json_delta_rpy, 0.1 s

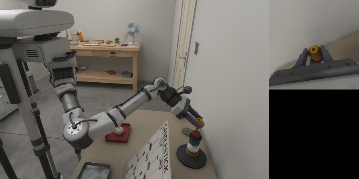R 887 -120 206, 79 -23 -57, -28 -96 1, 45. Base. Camera 695 -685 617, -13 89 -44, 99 14 0

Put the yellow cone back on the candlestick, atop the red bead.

{"arm": {"position": {"x": 0.0, "y": 0.0, "z": -9.5}, "grip": 0.31}}
